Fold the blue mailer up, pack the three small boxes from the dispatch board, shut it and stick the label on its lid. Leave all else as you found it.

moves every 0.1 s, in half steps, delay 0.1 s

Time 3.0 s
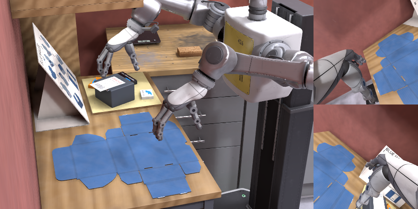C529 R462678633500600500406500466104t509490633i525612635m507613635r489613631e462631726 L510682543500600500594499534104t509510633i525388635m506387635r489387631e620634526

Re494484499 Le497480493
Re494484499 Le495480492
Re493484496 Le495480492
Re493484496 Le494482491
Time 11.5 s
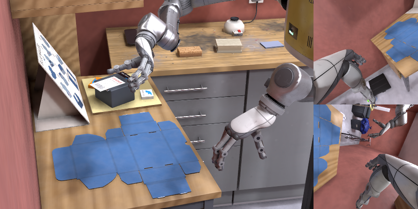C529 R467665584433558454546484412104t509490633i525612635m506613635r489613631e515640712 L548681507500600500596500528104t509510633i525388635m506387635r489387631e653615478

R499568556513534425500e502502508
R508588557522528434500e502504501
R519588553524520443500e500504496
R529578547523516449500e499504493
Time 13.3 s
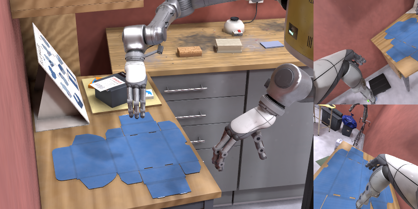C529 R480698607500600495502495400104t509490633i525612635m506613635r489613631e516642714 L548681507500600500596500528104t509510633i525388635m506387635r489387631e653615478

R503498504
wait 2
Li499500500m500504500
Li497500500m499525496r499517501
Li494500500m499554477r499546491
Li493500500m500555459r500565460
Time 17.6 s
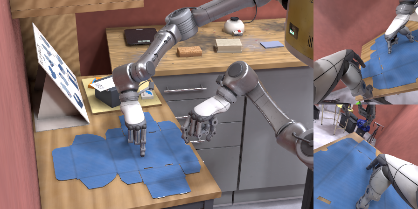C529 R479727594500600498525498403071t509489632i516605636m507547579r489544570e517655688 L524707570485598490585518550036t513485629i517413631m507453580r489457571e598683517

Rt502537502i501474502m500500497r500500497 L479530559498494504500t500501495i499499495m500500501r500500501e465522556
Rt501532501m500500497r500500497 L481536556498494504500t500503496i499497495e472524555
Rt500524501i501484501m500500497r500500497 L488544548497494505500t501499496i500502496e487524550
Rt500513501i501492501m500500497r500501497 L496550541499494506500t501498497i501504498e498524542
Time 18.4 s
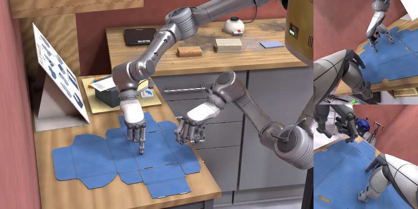C529 R478727594500600499525499403050t511504635i516595638m507547570r489545562e517655688 L520724589480597485578525557027t515480622i517421623m507453580r489457571e593692535

Rt499500500r500501500 L500500500t500492499i501509498m500500497r500500497
R504528505t499502500i500504499 Lt500500501i500499500m500500501r501500500
Rt499503500r500501500 Lt500500501m500500501r500500501
R503532506t499502500i500502499m500501499 L496508503i499495501
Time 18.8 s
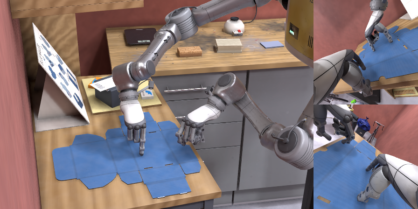C529 R478727594500600499525499403054t511503635i516598638m507548569r489546561e517655688 L520724589480597485578525557022t515477622i517424623m507453580r490457570e593692535

R503536506t499500500i500503499m500501500 L495516504
R503538506t499498500i500504499m500500502r500499502 L494520506
Rt499497500i500505499m500499504r500498503 L493520505
Rt499496500m500499504r500498504 L492514502
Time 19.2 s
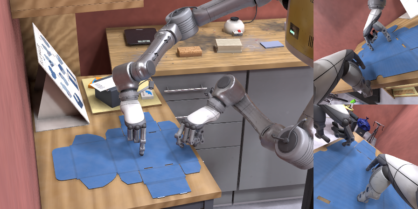C529 R479727594499600499525499403055t511502634i516599637m507548570r489546562e517655687 L520728590480597485578525557024t515477623i517421623m507453580r489457572e593693537

Ri500506499m500499504r500499503 L489506499
Rm500500504r500499503 L487504495
Rt499495499i500507499r500500503 L485504494
Rm500500503 L485502494t500501500
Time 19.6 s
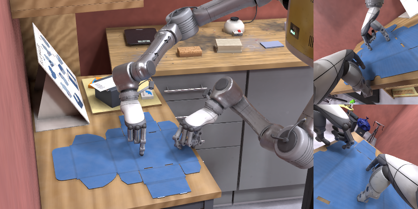C529 R479727594499600499525499403055t511502635i516600637m507547575r489544566e517655687 L518729590480597485579525557024t515477622i517421623m507453580r489457572e593693537

Rr500500502 L485504494500500500500
L484504496t500497500e491492495
Rm500500501 L484504496t501495500
Rr500500501 L486500497t501492500
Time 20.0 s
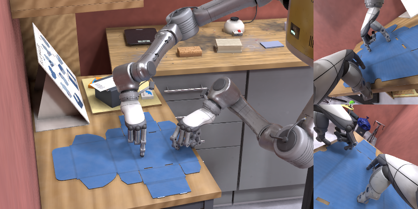C529 R479727593499600500525500403059t510501634i516604636m507547577r489544569e517655686 L516728589481597486579524557031t514484622i517421623m507453580r489457572e591692536

Rm500500501 L488496498t502489500
L489492499t502487499
L489488499t503485498
L489484499t503483498
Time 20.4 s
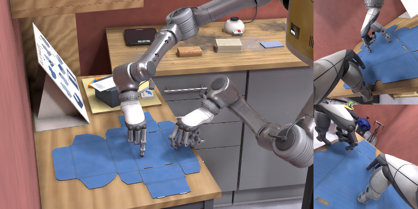C529 R479727593499600500525500403059t510500634i515604636m507547578r489544570e517655686 L515727589481597486579524556033t514486623i517421623m507453580r489457572e591691536

L488482498t503482497
L488480498t503481497
L485478499t504480496
L481478497t504479496
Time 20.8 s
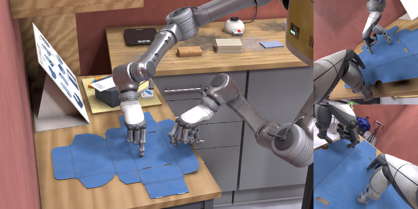C529 R478727593499600500524500403059t510500634i514604636m507547579r489544570e517655686 L515724589481597486579524556030t514483623i517421623m507453580r489457572e589690536

L483480498t501495498
L486480497t499508501
L488482498t498511502e486488497
L502486501
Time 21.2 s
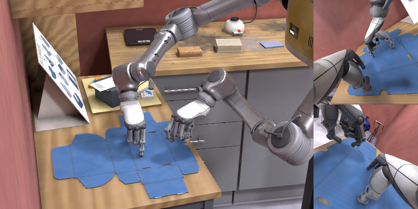C529 R478727593499600500524500403060t510500634i515605636m507547579r489544570e517655687 L511719588480597486579524557019t516472621i517421623m507453580r489457572e587689536

L520492504
L531504506
L530512507
L524524506
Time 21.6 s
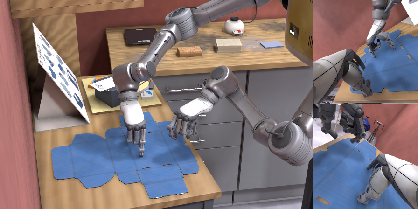C529 R478727593499600500524500403060t510500634i515605636m507547579r489544570e517655687 L516718589480597486579525557023t515477622i517421623m507453580r489457572e590690535

L518532505e514510499
L511538501e511506497
L503538499
L499524502
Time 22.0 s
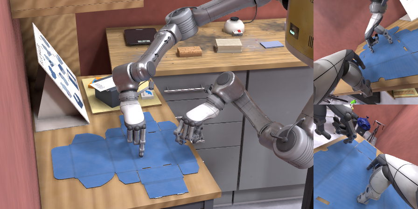C529 R478727593499600500524500403060t510500634i515605636m507547579r489544570e517655687 L519725589480597485578525557024t515477622i517421623m507453580r489457572e593692535

L499510502
hold
hold
hold
hold
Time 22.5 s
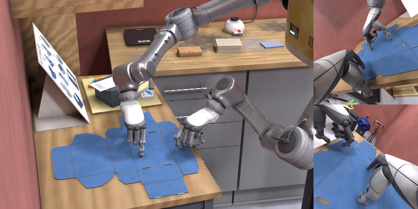C529 R478727593499600500524500403060t510500634i515605636m507547579r489544570e517655687 L519728589480597486579524557024t515477622i517421623m507453580r489457572e593693535

L497500501
L496500503
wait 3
L495506502500502500500
L489512503500504500500
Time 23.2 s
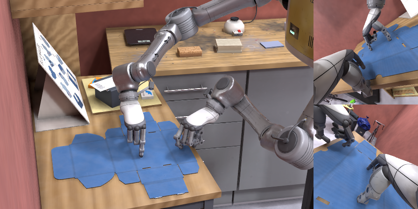C529 R478727593499600500524500403060t510500634i515605636m507547579r489544570e517655687 L518728590480597486579524556024t515477622i517421623m507453580r489457572e593693535

L486510501
L487504500
L488502498
L486502497t500500501
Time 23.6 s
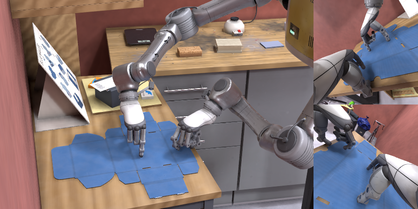C529 R478727593499600500524500403060t510500634i514605636m507547579r489544570e517655687 L516729589480597486580524555026t515480622i517421623m507453580r489457572e592692536

L484504496
L484504496
L488506498t501494501
Lt501491500
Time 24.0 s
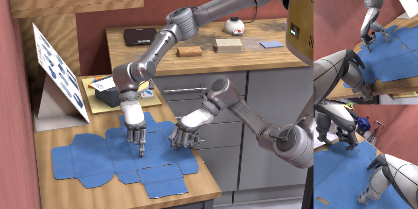C529 R478727593499600500525500403060t510500634i514605636m507547579r489544570e517655686 L515728589481597487580524555031t514485622i517421623m507453580r489457572e591691535

Lt502489500
Lt502488500
Lt502486500
L488506498t502485500
L485506499t503484499
Lt503482499
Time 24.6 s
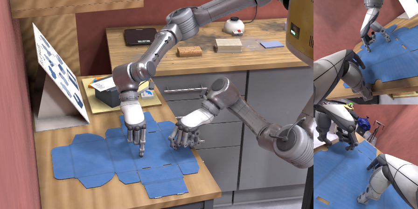C529 R478727593498600500525500403060t510500634i514605636m507547579r489544570e517655686 L515728589481597487580523555031t514485623i517421623m507453580r489457572e591691535

Lt503481498
Lt504479497
Lt504478497
Lt504477496
L486504497496498507500t504476496
L487500500494498511500t504475496
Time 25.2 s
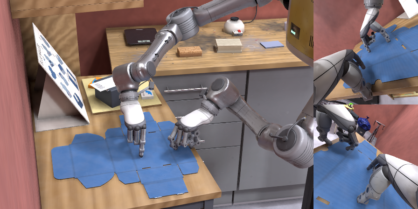C529 R478727593498600500525500403062t510498634i514605636m507547579r489544570e517655686 L515728589481597487581524554028t514482623i517421623m507453580r489457572e591691535

L488494501494496511500t504477495
L491492500495496509500t504478495
L491490500e488492501
L495492502t500500499e491492500
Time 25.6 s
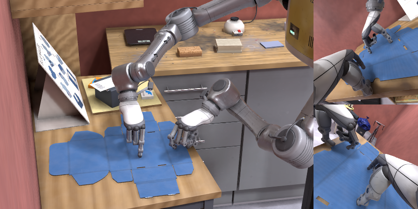C529 R477727593499600499525500403066t509494633i513607635m507547579r489544570e517655687 L513727588475595483579530554009t518462620i517421623m507453580r489457572e590691535

L499490502499500502500t497514503
L500490500t497516503
Lt498511502
hold
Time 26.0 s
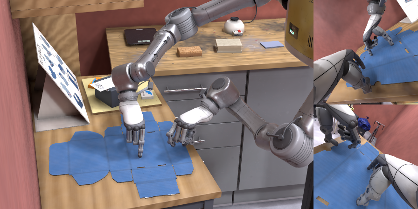C529 R477727594498600499525500403066t509494633i513607635m507547579r489544570e517655687 L513725588474595483578531554022t516475622i517421623m507453580r489457572e590690535

hold
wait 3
L502500501
hold
hold
